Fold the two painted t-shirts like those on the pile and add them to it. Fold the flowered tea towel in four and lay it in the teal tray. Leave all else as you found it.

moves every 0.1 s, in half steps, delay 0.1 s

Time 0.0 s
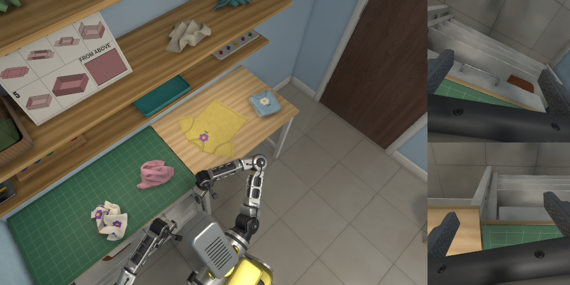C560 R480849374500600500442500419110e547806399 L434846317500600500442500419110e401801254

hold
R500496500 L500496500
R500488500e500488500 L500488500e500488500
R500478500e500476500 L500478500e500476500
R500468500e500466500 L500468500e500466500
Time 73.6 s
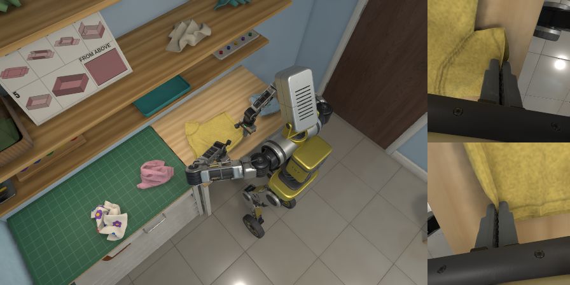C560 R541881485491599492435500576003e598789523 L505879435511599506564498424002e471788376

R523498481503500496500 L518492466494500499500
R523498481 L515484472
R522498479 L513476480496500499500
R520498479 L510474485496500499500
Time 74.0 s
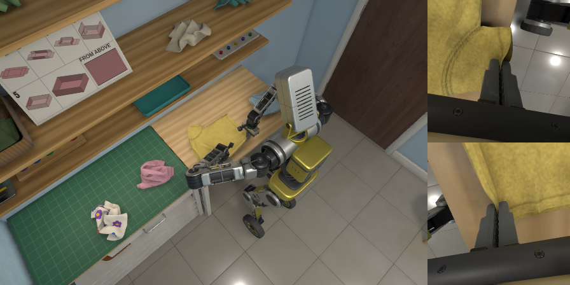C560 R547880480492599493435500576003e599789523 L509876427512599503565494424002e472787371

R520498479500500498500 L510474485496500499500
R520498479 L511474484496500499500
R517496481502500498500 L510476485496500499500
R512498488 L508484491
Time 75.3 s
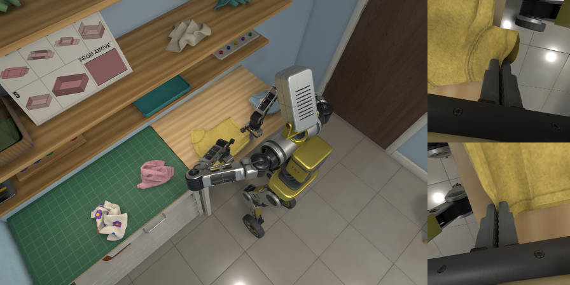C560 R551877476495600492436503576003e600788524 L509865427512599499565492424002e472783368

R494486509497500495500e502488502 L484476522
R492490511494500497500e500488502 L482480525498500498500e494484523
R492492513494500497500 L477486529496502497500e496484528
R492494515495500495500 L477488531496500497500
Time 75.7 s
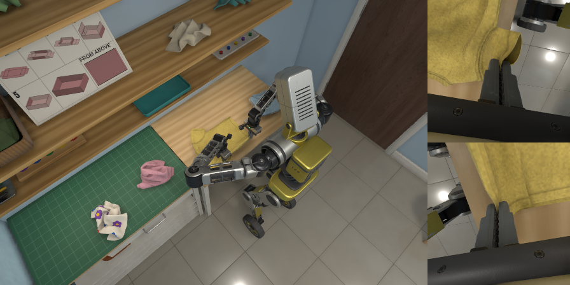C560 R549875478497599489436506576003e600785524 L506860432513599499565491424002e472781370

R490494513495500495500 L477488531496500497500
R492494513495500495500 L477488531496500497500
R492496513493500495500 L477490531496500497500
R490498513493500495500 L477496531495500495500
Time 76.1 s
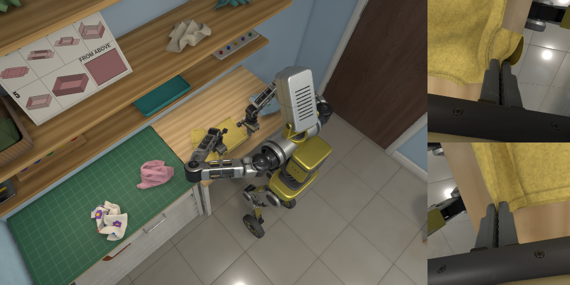C560 R547873481501599485436512576003e600785524 L500857439515599496564487424002e471779376

R492502513493500493500 L475506528493500495500
R492504511493500493500 L475510528493500495500
R490504511493500495500 L477510529493500495500
R490502513493500495500 L477508529495500493500
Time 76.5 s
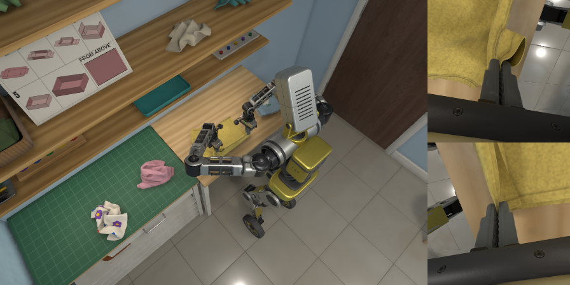C560 R545874484506598479437520575003e600787524 L495858446519598491563480425002e470779383

R492502513493500495500 L477510529495500493500
R492506511493500493500 L477518527493500495500
R492508509493500493500 L480524525493500495500
R492508509493500495500 L482528523493500495500
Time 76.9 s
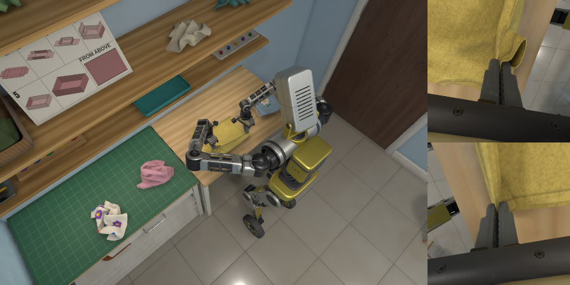C560 R544874486510596475438526574003e599789523 L491861451523596486562474426002e471782391

R494508509493500495500 L482528523493500495500
R494508509493498495500 L480528523493500495500
R495508507493498493500 L482528521493500495500
R495510507493500493500 L485528518495500495500
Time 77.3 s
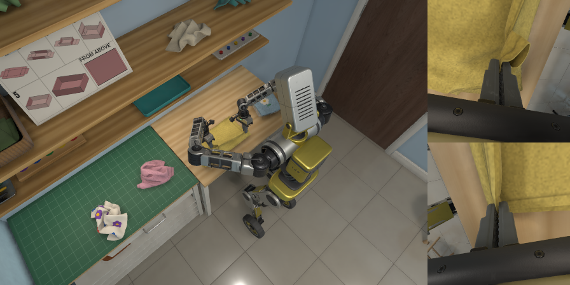C560 R542876488514594469439533572003e597793522 L486868457528594480561467428002e472786400

R495510507495500495500 L490532515495500495500
R495510503495500495500 L490532511493500495500
R495510503493500495500 L490532511493500495500
R495510505493500495500 L490532513493500495500
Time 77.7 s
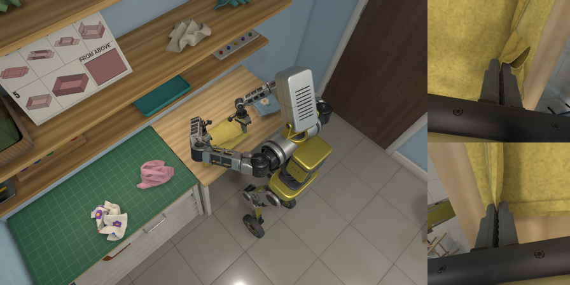C560 R541878489518592465440538570003e595796520 L484873459532592476560461430002e475792408

R497510506493500493500 L490530511493500495500
L495520507
hold
hold
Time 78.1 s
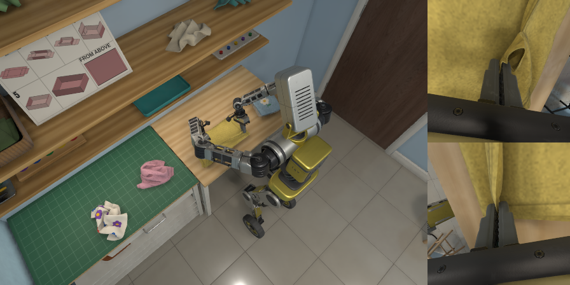C560 R540880490522589461442544568003e593799518 L482879462535589472558456432002e479797415

hold
hold
hold
L505500493
R500500500500500500510 L510498485500500500511
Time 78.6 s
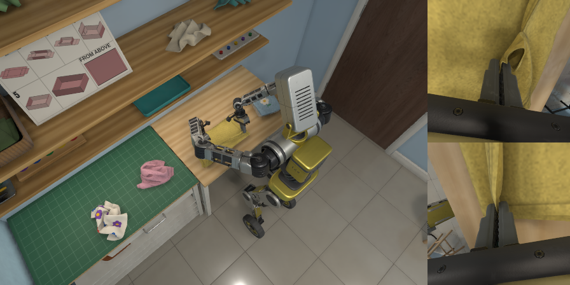C560 R540880490522590461442544569003e593798518 L482880461535590472558456431002e479797415

R498498502
R497496504500500500514 L500496500500500498521
R495496505 L497496506
R495496507500500500503 L495494507500500500503
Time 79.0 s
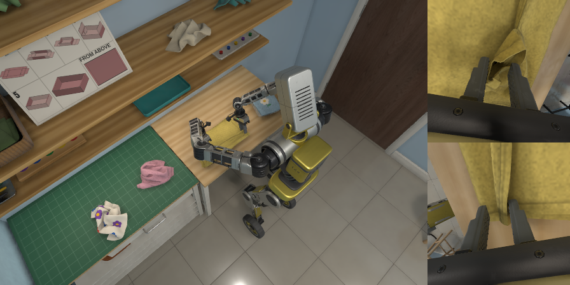C560 R540880491522590461442544569027e593798518 L483879460535589473558456431026e478796412

R488492512503500505500 L490490515503500505500e501488506
R483486519509500508503 L482486521509500508504e499480508
R480486525511500508500 L480486525511500508500e499482506
R478486525511500510506 L478484525511500510505e498488500
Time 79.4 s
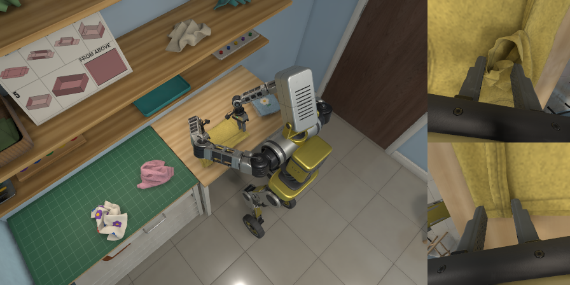C560 R537877494518592465440539570033e592797518 L480877463532592476560461430033e478794414

R477476527514500512500 L480476525514500512500
R477462529516500513505 L480466525516500515506
R477458529518500515500 L480462525518500515500
R477458531518500515506 L482462525518500515505
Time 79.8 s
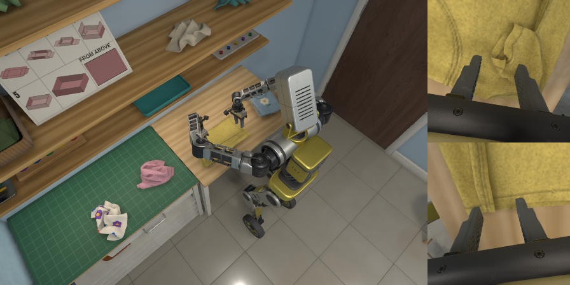C560 R533872499511596474438528573044e593791520 L476872468524596485562473427044e476790412

R477458531518500515500 L482460525518500515500
R477460527516500513500 L482462525516500513500
R485476518509500508500 L488478514511500508500
R495492507504500503500
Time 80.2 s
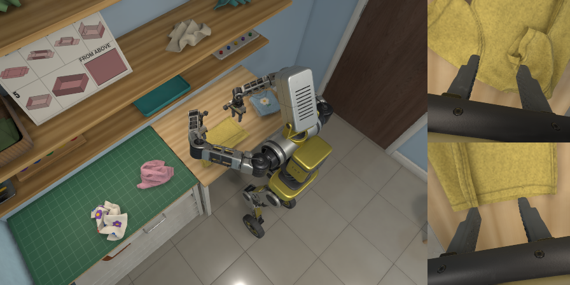C560 R528863506500599486436511576050e595784521 L472863474514599498564489424049e474784408

L500500500
hold
L500500500
hold
B504500500
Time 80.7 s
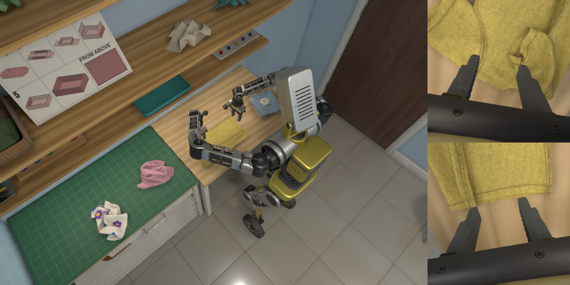C560 R527862507499599488436509576050e595783522 L472862474512599499564491424049e474784407

B516500500
R498502500 B528500500
B533500500
B526500500
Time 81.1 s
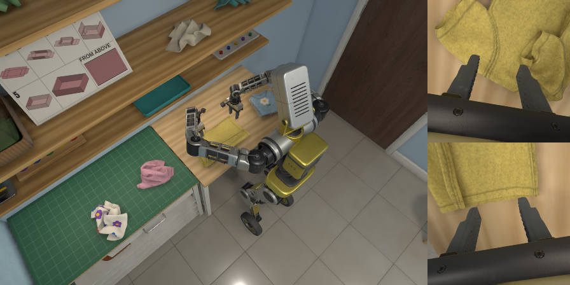C560 R522862513499599488436509576050e591783526 L466863481512599499564491424049e470784412

hold
hold
hold
hold
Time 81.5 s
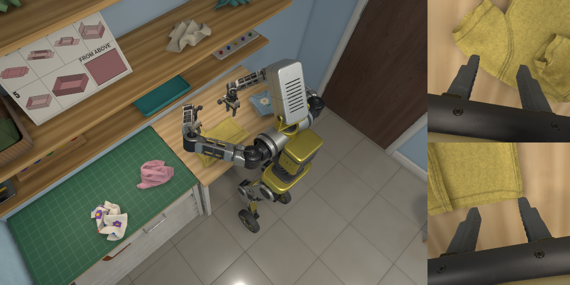C560 R519862516499599488436509576050e586783531 L463862484512599499564491424049e466784417

hold
hold
R494510509502500502500 L491514519502500502500
R487522518505500505500 L482528538505500505500
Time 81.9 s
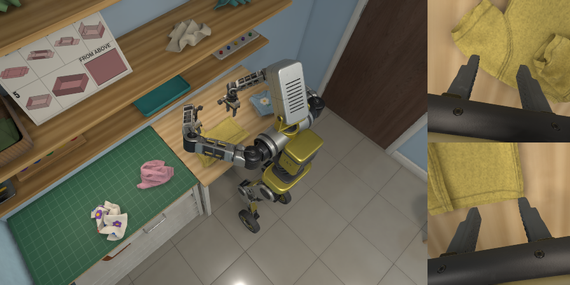C560 R519863516499599488436508576050e586783531 L463863484512599499564492424049e466784417

R482528521505500505500 L480536545505500505500
R482526521505500505500 L480534545505500505500
R484526522507500505500 L480534545507500505500
R485524520505500505500 L481532542507500505500
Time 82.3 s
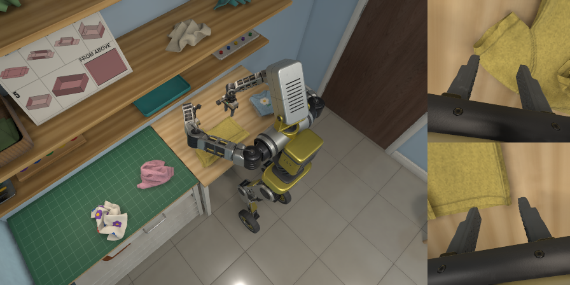C560 R516868520496600492435504576050e585786530 L459869493509600503565496424049e470789426

R490516511503500505500 L488520526
R497506504
hold
hold
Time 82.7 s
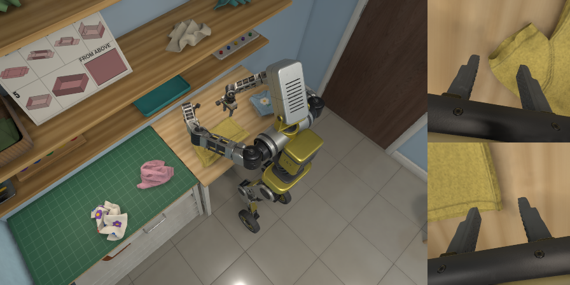C560 R513871523493600494435500576050e584788529 L457874499507600506565500424049e474793432

R498512500 L498510502
R498526500 L498520502
R498532500 L498526502
R498530498 L498524502
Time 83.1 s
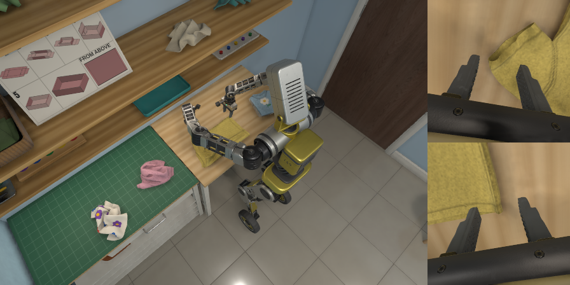C560 R513875523493600494435500576050e583790529 L456876499507600506565500424049e474795432

R498530500 L498524502
R498530500 L498524502
R498530500 L500526502
R498528498 L500524500
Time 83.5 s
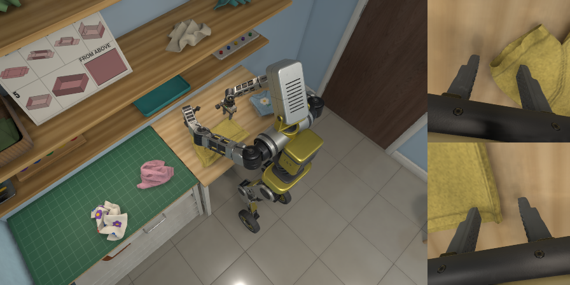C560 R513881523493600494435500576050e582794527 L456882499507600506565500424049e477798434

R498518500
R500506500500500500490 L500504500500500502490
R503502496 L500504498
R505502495500500500489 L503502496500500500482
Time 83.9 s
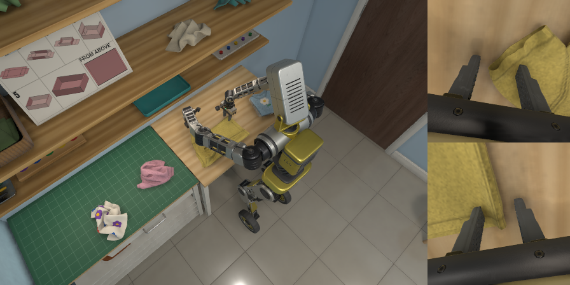C560 R513884522493600494435500576040e581797526 L456884499507600505565500424039e478800435

R505502495 L505504495
R505502495500500500491 L505504493500500500490
R507502493 L506502491
R507502495500500500490 L505504493500500500490
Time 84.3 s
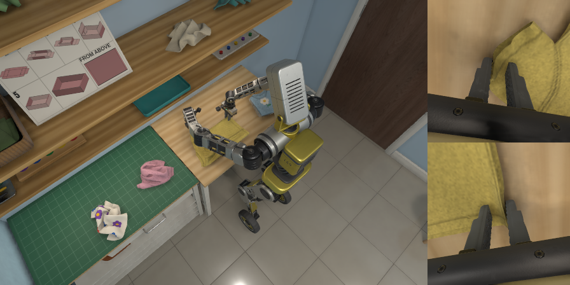C560 R514884521493600494435500576020e582796526 L457884498507600506565500424019e477800434

R505502495 L505504493
R505502495500500500495 L505504493500500500495
R505502493500500500495 L505504493
R505502495 L505504493
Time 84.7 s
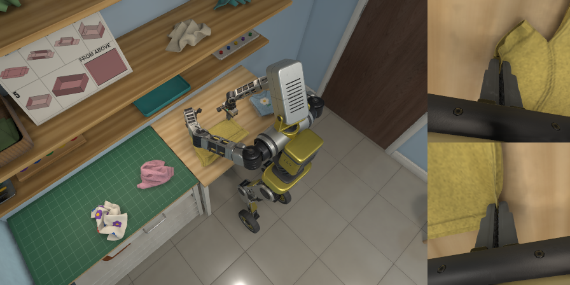C560 R515884520493600494435500576003e583796527 L458884497506600506565500424003e475799432

R503502496
hold
hold
R502494498502500500500 L503488494502500500500
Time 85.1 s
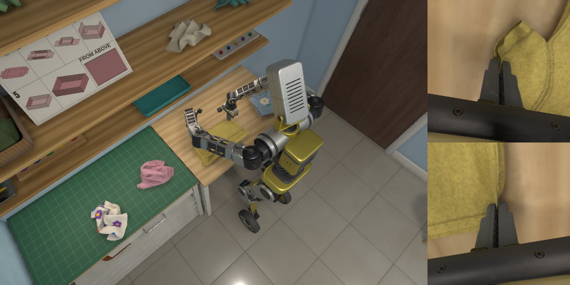C560 R515884519493600494435500576003e583795528 L459884496506600506565501424003e474798431

R505486497506500503500 L508472491504500503500
R503482496505500505500 L506462491505500505500
R503482496505500505500 L508460491505500505500
R502482498505500505500 L508462491505500505500
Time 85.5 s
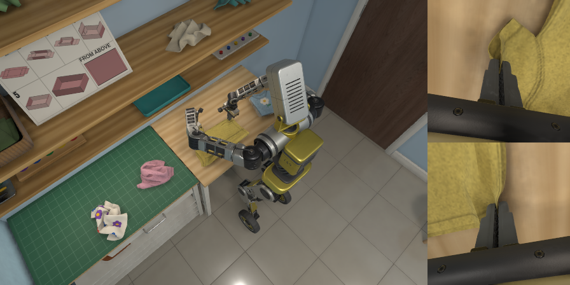C560 R516882519491600497435496576003e584793529 L460879495504600508564504424002e471794426

R505484497505500505500 L508464491507500505500
R505484495505500505500 L510466485507500505500
R507486493505500505500 L515468480506500503500
R508488491505500505500 L518470479506500503500e487470467
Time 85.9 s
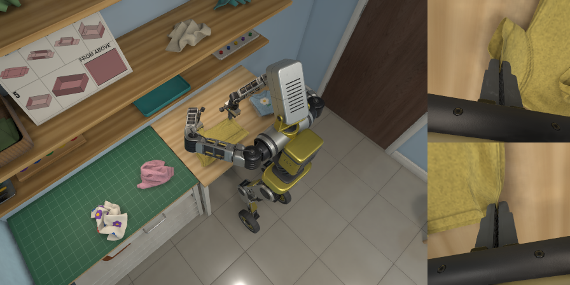C560 R517878518487599502435490576003e586789531 L462870492500599514564511424002e467788419

R508488491507500505500 L518470479505500505500e489468468
R508488491507500505500 L518468479505500505500
R508490491505500505500 L518472477505500505500
R510492491505500505500 L520478475505500505500
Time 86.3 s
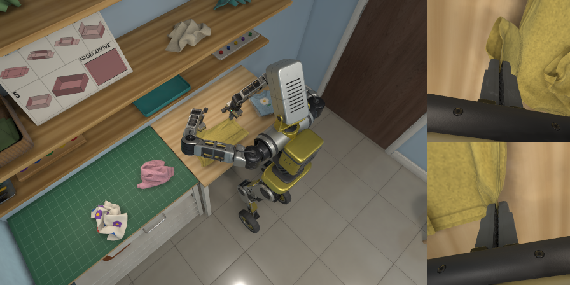C560 R519875516483598507436484575003e588786532 L466863487496598518564517425002e464781412

R511494492505500505500e502484502 L523486473505500505500
R510494489505500505500e504482503 L523490473505500505500
R508494487505500505500e506488503 L523490471505500505500
R510494489505500505500e508492503 L521488471505500505500
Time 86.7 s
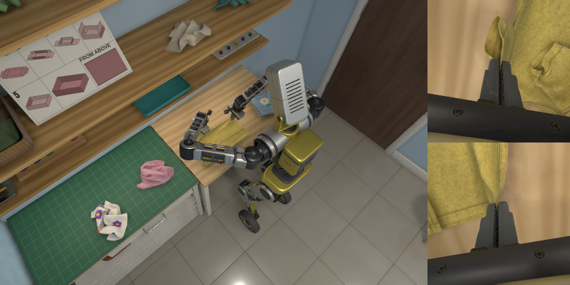C560 R521874514479597511437478574003e589783532 L471860481492597523563522426002e463779404

R512496490507500505500 L523492471505500505500
R512500486509500506500 L526502468507500505500
R515504484509500508500 L530510462509500508500
R515506482511500508500 L533514459509500508500e499508467
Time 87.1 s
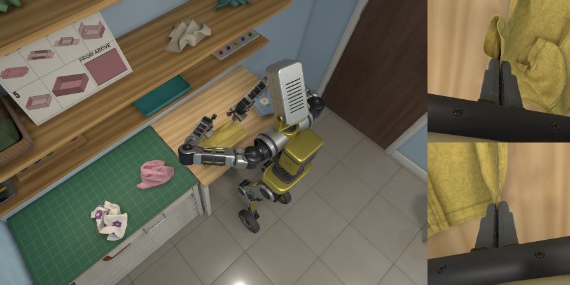C560 R524873511475595516438471573003e590782533 L476859474488595528562529427002e462778397

R515506482511500508500 L533516461509500508500e499508469
R513508484511500508500 L528524466511500508500
R512512488511500510500 L523532471511500510500
R512514488511500510500 L521534473511500510500
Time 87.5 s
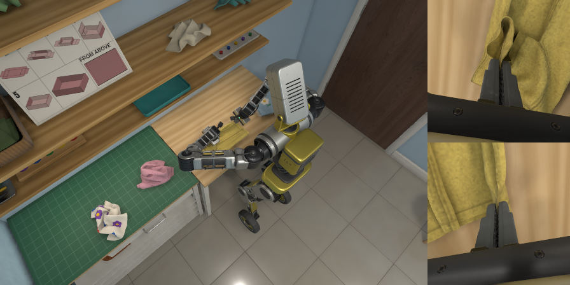C560 R527875507469592524440461570003e590783533 L483864466482592535560538430002e462781390

R510512487511500510500 L518534475511500510500
R508514487509500508500 L516536478509500508500
R508514491509500508500 L513536484509500508500
R505512493507500505500 L508528491507500505500
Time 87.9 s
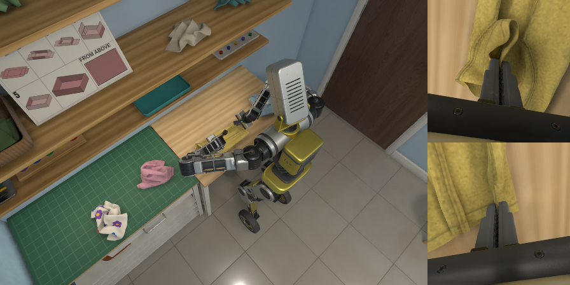C560 R529877505463588530443453567003e590788532 L486870462477588541557546432002e463788387

R503508496 L505518495506500503500e504524488
R502506498504500503500 L507514497e506530487
R502506498 L514514500504502501500e515552472
R503506496502500502500 L510512500504502501500e524568451
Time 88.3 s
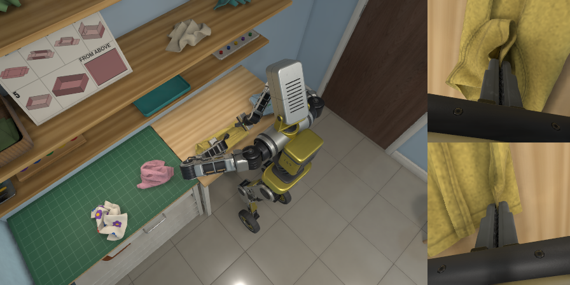C560 R530879504460585534444449565003e589792532 L488876460474586545556551434002e464794385

R503504496504500503500 L495512491501498504500e529566444
L489508490e520538463
L495502495
hold
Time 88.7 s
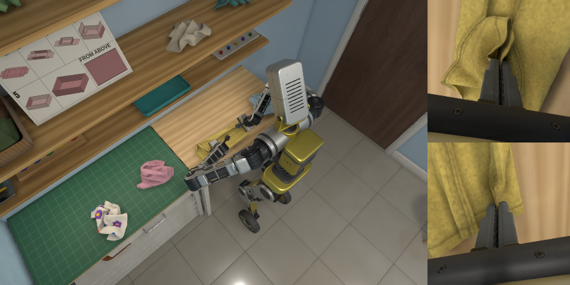C560 R530880503459584535445447564003e589793531 L488878459473585546555553435002e469806376

hold
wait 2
L503500492496500497500
R502502498 L505502485493500493500
R503502496 L503502482489500490500
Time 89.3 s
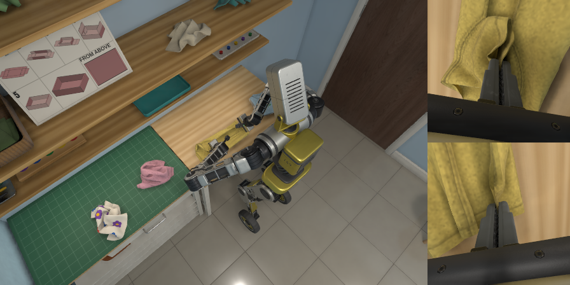C560 R530880503459584535445447564003e589793531 L488878458473585545556552435002e469806375

R503502496500500500510 L503502484489500492511
R503498496498500500500 L502500488493500495500
R503496494496500497516 L505498493495500495513
R503494494496500497500 L505496495
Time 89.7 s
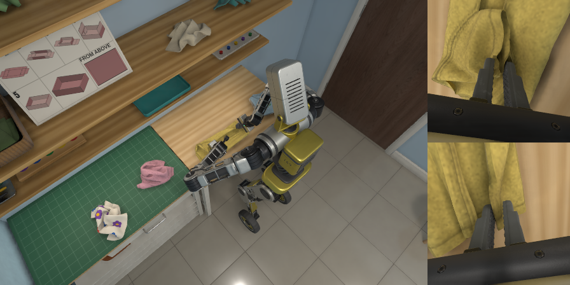C560 R531880503459585534445447565013e589793531 L489878455478590539558544432013e468804374

R505492495496500497503e498486502 L505494495496500497503
R510490489491500492500 L510490487491500492500
R515486480487500490503 L517486481489500490503
R520484477486500488500 L520484477487500490500
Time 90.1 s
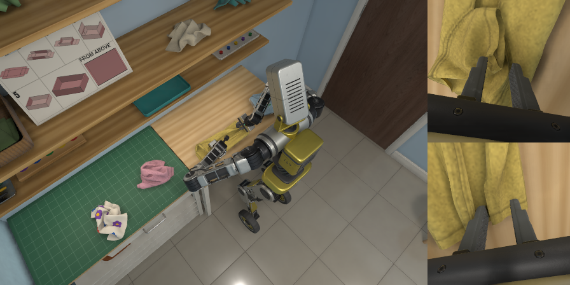C560 R532879501461587532444450566030e589790532 L490877454481591536559540430029e468803374

R520482477486500488504 L520482477487502490504
R517474484486496486500 L516474478487504490500
R513466492486494486504 L513468482485506490504
R513460494486494486500 L510464485485506490500
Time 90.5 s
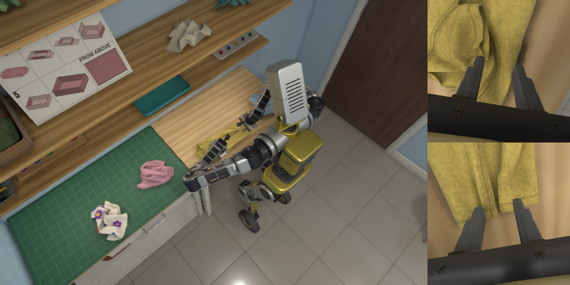C560 R536874497471593521439465571037e591785533 L495872448489596527561527426036e468800372

R513460492484492485503 L508462487485508490503
R511460494484492485500e512458502 L508462485485508490500
R511462494486492484500 L508462485485508492500
R511468498492484487500 L500462490487516496500
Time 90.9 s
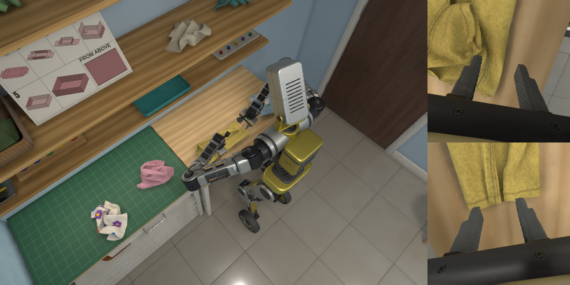C560 R539865495480598509432480570044e594776535 L497864445498599516559514420043e467796372

R510476502496476489503 L491462494490524498503
R510480504498472488500 L487462496492528501500
R508482503500472488500 L485460495491528503500
R508480503500472490500 L485460495491528503500
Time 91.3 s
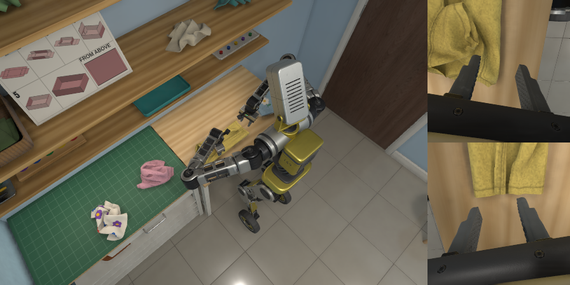C560 R541859495489599502420490559047e596771535 L496855443502600508545507411046e466792373

R508480503500472490503 L487460496493528503503
R508480503500472488500 L485460495493528503500
R508482503500474488500 L485464495491526503500
R506490501499484494500 L490478498494516501500
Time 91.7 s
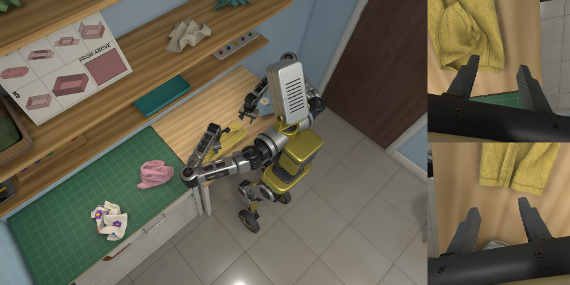C560 R543855496497600501409497541050e596768534 L492846442501600503525502403049e465789374

R502496500
hold
R500500500500500500500 L500500498500500500500
hold
